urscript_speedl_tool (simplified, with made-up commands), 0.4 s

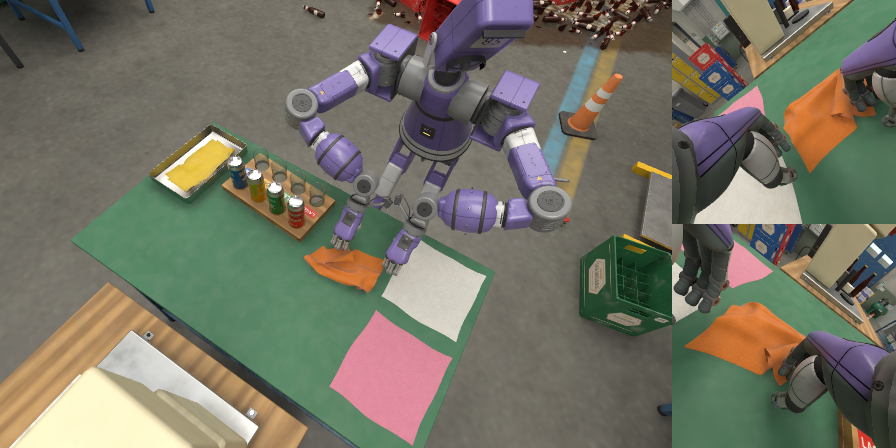R 105 1017 565, 3 100 4, -54 5 -84, 26, tips 15 26 124, 21 68 125, 4 67 125, -13 68 122. L 236 986 485, 3 100 4, 54 -5 84, 27, tips 15 -26 125, 21 -68 126, 4 -67 125, -12 -68 122. Base. Camera 1035, 5 85 53, 100 -6 0

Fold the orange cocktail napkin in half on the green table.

right: speedl(in_tool([0.000, 0.001, 0.006, 0.00, 0.00, 0.00]), a=5)
right: rq_move(186)
right: set_thumb([0.000, 0.000, 0.000])
right: set_index([0.000, 0.000, 0.000])
right: set_middle([0.000, 0.000, 0.000])
right: set_ring([0.000, 0.000, 0.000])
left: speedl(in_tool([0.000, 0.000, 0.000, 0.00, 0.00, 0.00]), a=5)
left: rq_move(183)
left: set_thumb([0.000, 0.000, 0.000])
left: set_index([0.000, 0.000, 0.000])
left: set_middle([0.000, 0.000, 0.000])
left: set_ring([0.000, 0.000, 0.000])
set_base([0.000, 0.000, 0.000])
